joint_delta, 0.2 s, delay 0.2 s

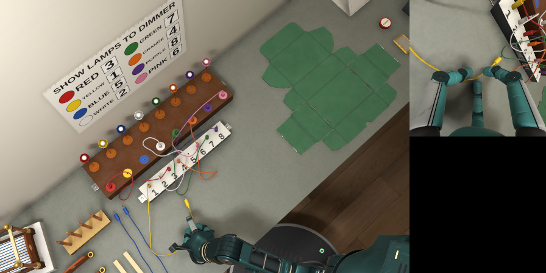R joints -4 -10 115 14 -70 91, 448 -13 803, 50 -41 -77, -26 -91 31, 25, tips 0 -20 152, 18 11 153, -18 11 152. Torso joints 677. Base. Camera 352 89 2211, 13 -27 -96, -91 -41 0

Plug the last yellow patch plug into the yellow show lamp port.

R506517538499446508488t500506498i492495496m507496497
